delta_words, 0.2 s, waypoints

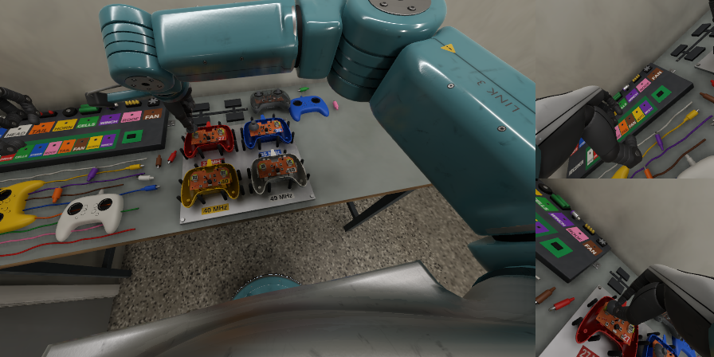R -190 306 339, 0 100 0, -19 0 98, 1, tips 16 35 124, 16 57 126, 7 44 67. L -458 258 247, 0 100 0, 19 0 -98, 28, tips 16 -17 107, 16 -77 108, 6 -43 74. Base. Camera 400, 0 86 51, 100 0 0

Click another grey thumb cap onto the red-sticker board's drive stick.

R right 1 down 9 away 2 close 1t500504499i501495498m500500500 L right 0 close 1t500500500i500500500m500500500
